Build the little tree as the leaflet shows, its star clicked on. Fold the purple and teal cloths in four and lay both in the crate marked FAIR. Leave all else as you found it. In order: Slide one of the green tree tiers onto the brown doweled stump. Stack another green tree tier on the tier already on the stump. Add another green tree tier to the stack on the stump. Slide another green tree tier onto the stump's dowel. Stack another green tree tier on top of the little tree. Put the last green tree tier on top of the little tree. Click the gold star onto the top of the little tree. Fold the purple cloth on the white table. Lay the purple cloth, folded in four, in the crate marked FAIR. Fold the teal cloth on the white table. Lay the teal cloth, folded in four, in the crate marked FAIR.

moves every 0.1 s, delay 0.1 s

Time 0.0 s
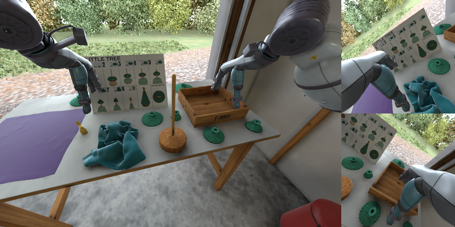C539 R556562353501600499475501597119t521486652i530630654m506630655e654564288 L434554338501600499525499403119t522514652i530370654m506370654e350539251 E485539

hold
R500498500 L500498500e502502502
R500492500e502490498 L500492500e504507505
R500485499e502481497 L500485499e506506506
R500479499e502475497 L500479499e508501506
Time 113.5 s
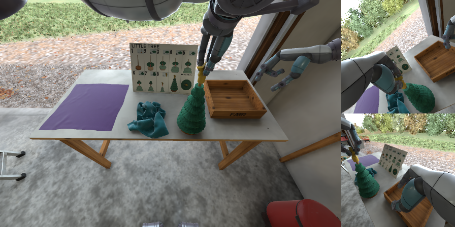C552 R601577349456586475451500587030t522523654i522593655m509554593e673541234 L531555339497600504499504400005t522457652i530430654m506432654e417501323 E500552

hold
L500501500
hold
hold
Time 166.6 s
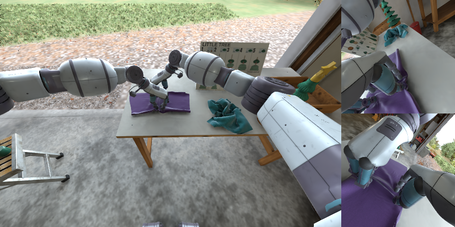C552 R484638400500600500401500490009t521538654i530571656m506564655e583572325 L486636370501600500401501489007t521462654i529434655m506436655e373552305 E500552

Rt501510498i500492498m500497499 Lt501492499i500504500m500503500
Rt502523493i499483494m501493497 Lt501492499
Rt503532487i498478490m501490494 Lt501491499
Rt504531486i498478489m501490494 Lt500494499
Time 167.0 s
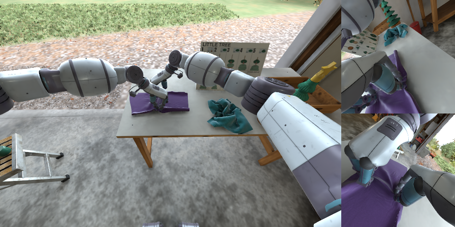C552 R484638400500600500401500490000t522552651i532562654m506557653e583572325 L486636370500600500401500489001t521460654i529439655m506439655e373552305 E500552

Lt502481494i500510496m500505497
Ri495482491 Lt503469489i499518492m501509495
Lt505461484i498523489m501512494
Ri497479490 Lm501511494
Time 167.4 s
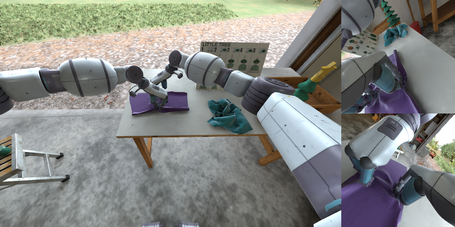C552 R484638400499600500401499490000t522553651i530563654m507556652e583572325 L486636370500600500401500489000t521458654i531440654m506441654e373552305 E500552

hold
Ri499477489
R500500501 L501505499t504461483
R500494501 L501499499e499496500
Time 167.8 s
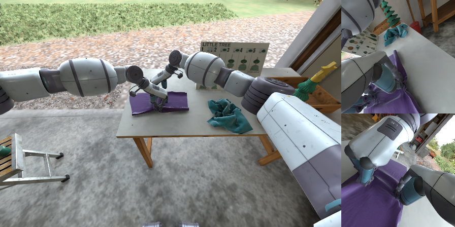C552 R484638400499600500401499490000t522553651i530563655m507556652e583572325 L486636370501600500401501489000t521459654i530441654m507442654e373552305 E500552

R501485501 L501490499
R501476501 L500479500
R500473499 L500474499
R499477499 L500477499
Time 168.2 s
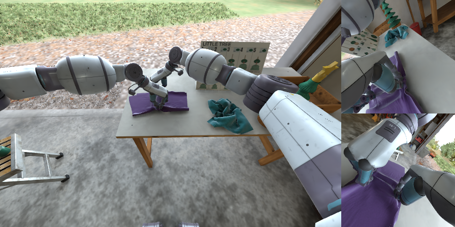C552 R484631400499600500401499490000t522553651i530563655m507556652e585568325 L486631369501600500401501489000t521458654i530441654m507443653e371548304 E500552

R500486500 L500485500500500500500
R501495501
hold
R500501500
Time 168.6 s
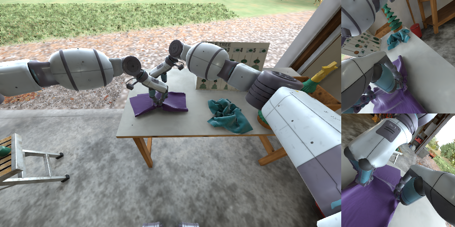C552 R484626400499600500401499490000t522553651i530563655m507556652e585567325 L487626369501600500401501489000t521458654i530441654m507443653e371547304 E500552

Re500497500
hold
hold
hold
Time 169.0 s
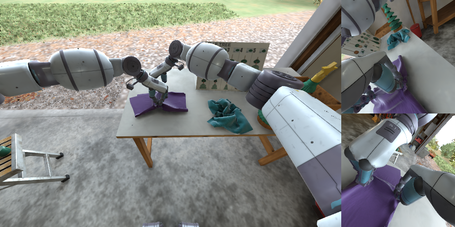C552 R484626400499600500401499490000t522553651i530563655m507556652e585567326 L487626369501600500401501489000t521458654i530441654m507443653e371547304 E500552

hold
hold
hold
R500494500 L500496499
R500488500 L500492500
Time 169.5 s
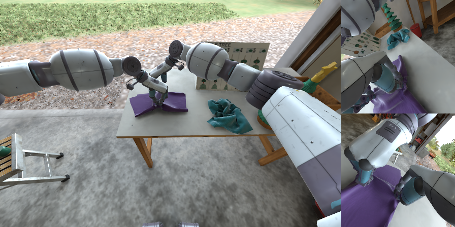C552 R484626400499600500401499490000t522553651i530563655m507556652e585566325 L487626369501600500401501489000t521458654i530441654m507443653e371547304 E500552

R500481500 L500487500
R500478499 L500485500e499490500
R500479500 L500485500
R500484500 L500488500
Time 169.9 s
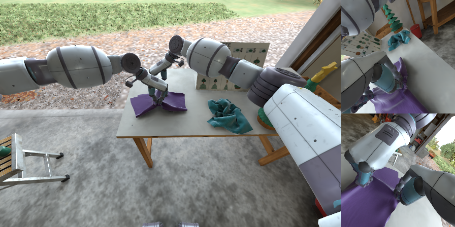C552 R484618400499600500401499490000t522553651i530563655m507556652e586563326 L487620369501600500401501489000t521458654i530441654m507443653e371543304 E500552

R500493500 L500495500
R500497500 L500498500
L500500500
hold
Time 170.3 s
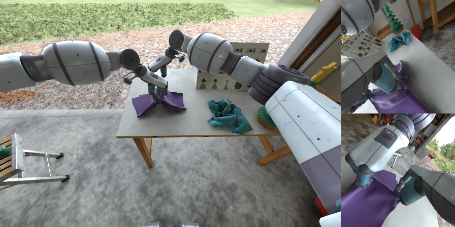C552 R484616400499600500401499490000t522553651i530563655m507556652e586562326 L486618369501600500401501489000t521458654i530441654m507443653e370543304 E500552

hold
hold
R499504499
R498509498
R497514497e500505499
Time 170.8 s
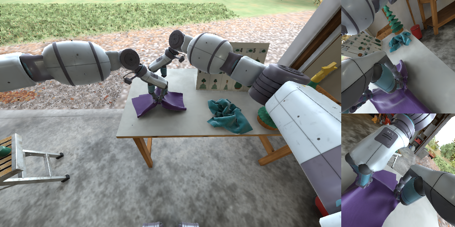C552 R484617400499600500401499490000t522553651i530563655m507556652e586563326 L486618369501600500401501489000t521458654i530441654m507443653e370543304 E500552

R496516496t503525488i498478489e500505499
R497513496t502516493i499487493m499500499
R498509497t500497500i500504499m499509500
R499504499t499484502i499517501m499526505
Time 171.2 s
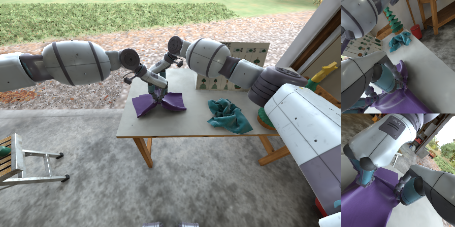C552 R482622398499600500401499490000t522553650i531567654m506561651e586564326 L486618369501600500401501489000t521458654i530441654m507443653e370543304 E500552

R499503499t500482503i499514501m500522504
Ri499510500m500513501
R499502499m500503499
hold
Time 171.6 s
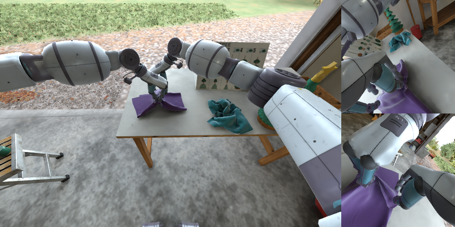C552 R482623398499600500401499490023t521537653i530579654m506580654e586565326 L486618369501600500401501489000t521458654i530440654m507443653e370543304 E500552

R499502499t500499500i500501500
R500502499t500496500i500504500m500504500
R500503499t500492500i500508500m500507500
R500503500t500490500i500509500m500509500
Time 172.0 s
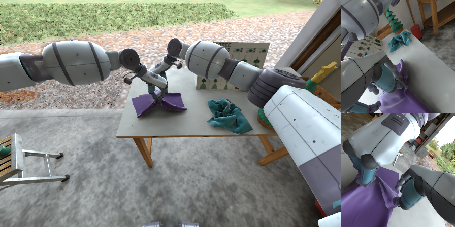C552 R482624398499600500401499490034t521531653i530586654m506585654e586566325 L486618369501600500401501489000t521458654i530440654m507443653e370543304 E500552

R500503500
R500503500
R500503500
R500503500
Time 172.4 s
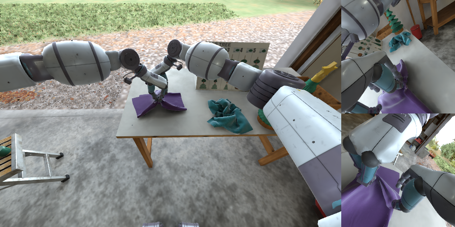C552 R482625398499600500401499490044t521526653i530590654m506590654e586566325 L486618369501600500401501489000t521458654i530440654m507443653e370543304 E500552

R500503500
hold
R500501500
R499501500
hold
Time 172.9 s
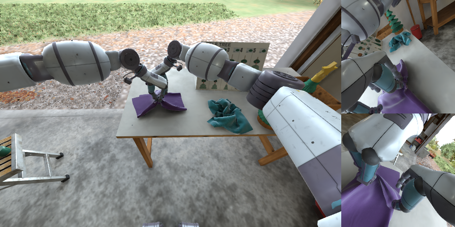C552 R482626398499600500401499490044t521526653i530590654m506590654e586567325 L486618369501600500401501489000t521458654i531440654m507443653e370543304 E500552

hold
hold
R501500500t500498500i500502500m500502500
R501501499t500495500i500506500m500506500 L500501500
R501503499t500492500i500509500m500509500 L500502500
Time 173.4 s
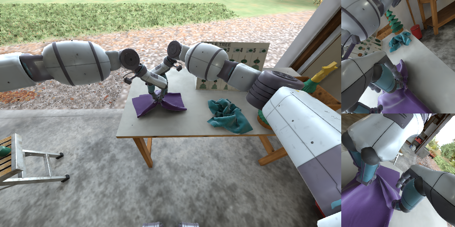C552 R482626398499600500401499490046t521525653i530591654m506591654e586567325 L486618369501600500401501489000t521458654i531440654m507443653e370543304 E500552

R501504499t500492500i500508500m500508500 L500503500
R502504499 L500503500
R502504499 L500503500
R502504499 L500502500
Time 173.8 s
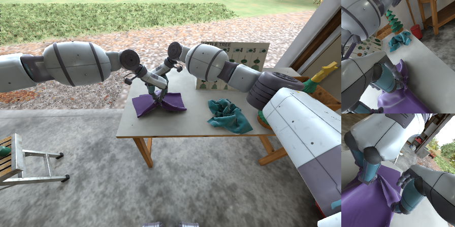C552 R483628397499600500401499490064t521516653i530600654m506600655e587568325 L487619369501600500401501489000t521458654i531440654m507443653e370544304 E500552

R501505499 L500502500
R501507499 L500503500
R501511499 L500504500
R501514500e499504499 L500505501
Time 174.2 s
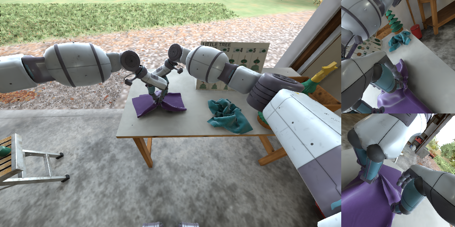C552 R483631397499600500401499490064t521516653i530600654m506601655e587570324 L487621369501600500401501489000t521458654i531440654m507443653e371544304 E500552

R500516500e498505499 L500505501
R500514500e498505499 L500504500
R500511500 L500503500
R500505500 L500501500
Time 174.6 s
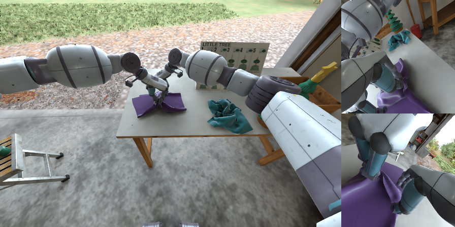C552 R483636396499600500401499490064t521516653i530600654m506601655e586572324 L487622369501600500401501489000t521458654i531440654m507443653e371545304 E500552

hold
hold
Rt500503500i500498500m500498500
Rt500507500i500495500m500495500
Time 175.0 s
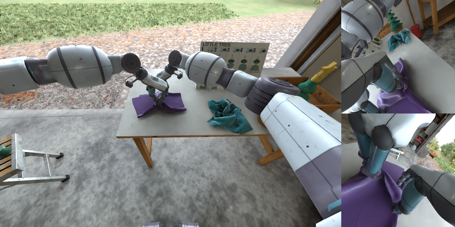C552 R483637397499600500401499490063t521517653i530600654m506600655e586572324 L487623369501600500401501489000t521458654i531440654m507443653e371545304 E500552

Rm500495500
Ri500495500m500495500
Rt500503500i500495500m500495500
Rt500503500m500495500
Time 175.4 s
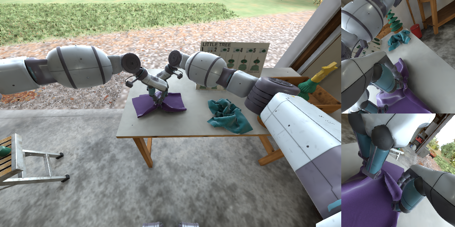C552 R483637397499600500401499490049t521523653i530592654m506592654e586572324 L487623369501600500401501489000t521458654i531440654m507443653e371545304 E500552

Rt500503500i500496500m500495500
Rt500503500i500496500m500495500
Rt500503500i500496500m500495500
Rt500503500i500496500m500495500
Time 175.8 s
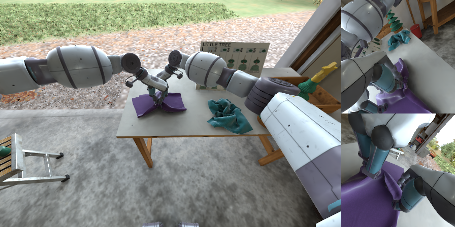C552 R483637397499600500401499490041t521526653i530588654m506587654e586572324 L487623369501600500401501489000t521458654i531440654m507443653e371545304 E500552

Rt500504500i500496500m500495500
Rt500504500i500496500m500495500
Rt500504500i500496500m500495500
Rt500504500i500496500m500495500
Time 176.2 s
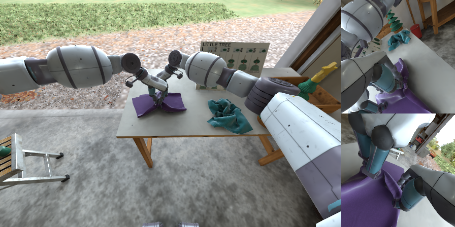C552 R483637397499600500401499490029t522531653i530582654m506580655e586572324 L487623369501600500401501489000t521458654i531440654m507443653e371545304 E500552

Rt500504500i500496500m500495500
Rt500504500i500496500m500495500
Rt500504500i500496500m500495500
Rt500504500i500496500m500495500
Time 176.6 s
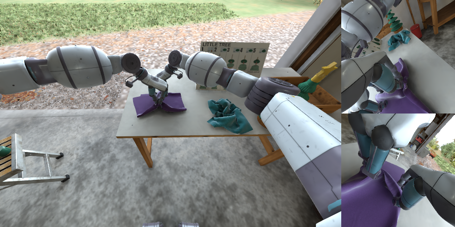C552 R483637397499600500401499490020t522535653i530578654m506574655e586572324 L487623369501600500401501489000t521458654i531440654m507443653e371545304 E500552

Rt500504500i500496500m500495500
Rt500504500i500496500m500494500
Rt500505500i500496500m500494500
Rt499505500i500496500m500494499
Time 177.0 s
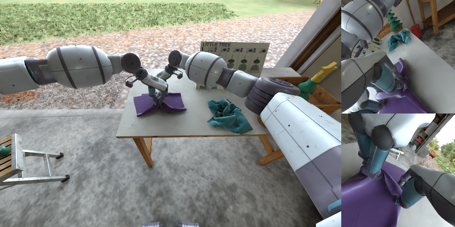C552 R483637397499600500401499490009t522541653i530573654m506567655e586572324 L487623369501600500401501489000t521458654i531440654m507443653e371545304 E500552

Rt499505500i500495500m500494499
Rt500505500i500495500m500495500
Rt500505500i500495500
Rt500507500i500494500
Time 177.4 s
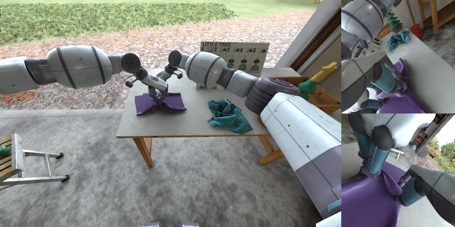C552 R483637397499600500401499490002t521543654i530568655m506563656e586572324 L487623369501600500401501489000t521458654i531440654m507443653e371545304 E500552

Rt500503499i500494500
Rt500506499
Rt502520494i499489495m501493496
Rt503533488i499481491m501489494
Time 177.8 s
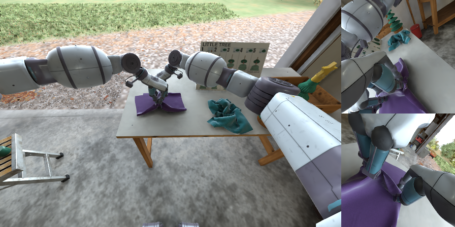C552 R483637397499600500401499490000t521543655i530565655m506563656e586572324 L487623369501600500401501489000t521458654i531440654m507443653e371545304 E500552

Rt505541482i499476488m501486492
hold
hold
R500496501 L500499500
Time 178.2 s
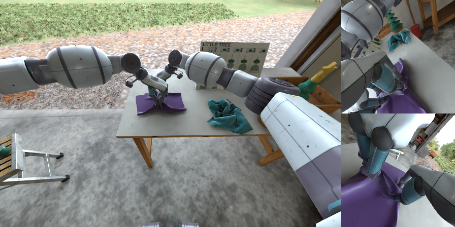C552 R483636397499600500401499490000t521546654i529565655m504562655e586572324 L487623369501600500401501489000t521458654i531440654m507443653e371545304 E500552

R500490500 L500498500
R500482500 L500497500
R500477499 L500496500
R500473500 L500495500
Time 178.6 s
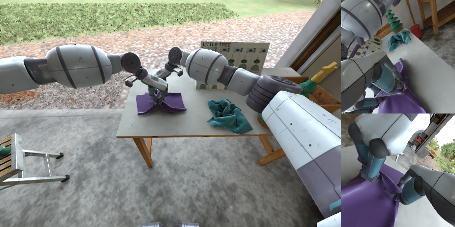C552 R483630397499600500401499490000t522546654i529565655m504561654e587569324 L487622369501600500401501489000t521458654i531440654m507443653e371545304 E500552

R500474500e504485503 L500495500
R501478500 L500497500
R501484500 L500498500
R500491500
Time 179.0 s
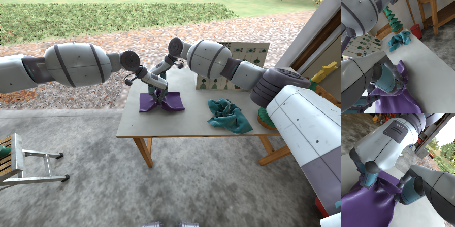C552 R483621396499600500401499490000t522546654i529565655m504561654e588564325 L487620369501600500401501489000t521458654i531440654m507443653e370544304 E500552

L500499500
hold
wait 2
R504493499 L504493499
R509485498 L508485498e503489503
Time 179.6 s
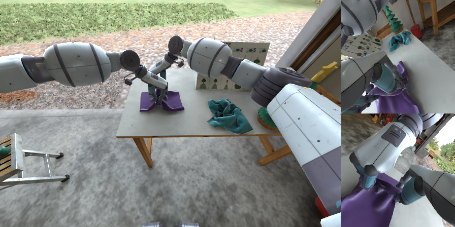C552 R484620396499600500401499490000t522546654i529565655m504561654e589564325 L487619369501600500401501489000t521458654i531440654m507443653e371544304 E500552

R514474496 L513475496e505483505
R518468495500499500500 L517469494500500501500
R522460493e522480496 L521462493
R525455493e524477495 L525457493
